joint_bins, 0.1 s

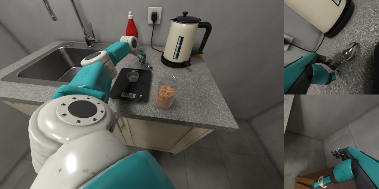R joints 100 61 -54 109 -104 103 -135, 358 -211 202, 0 0 -100, 100 -7 0, 63, tips 10 -8 81, 14 69 82, 3 70 83, -8 70 80, -19 69 68. L joints 62 68 -45 47 81 -51 -17, 394 476 16, 6 6 -100, -97 -23 -8, 7, tips 10 -22 82, 16 -39 83, 4 -40 83, -7 -27 44, -14 -26 40. Torso joints 349. Head 54 49. Camera 88 64 325, 38 52 -76, 80 -59 0

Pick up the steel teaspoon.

128 128 128 128 128 128 128 255 128 128 128 128 128 128 128 128 128 128 128 128 128 128 128 128 128 128 128 128 128 128 11 128 131 129 129 127 129 128 127 129 128 129 129 128 128 128 128 128 128
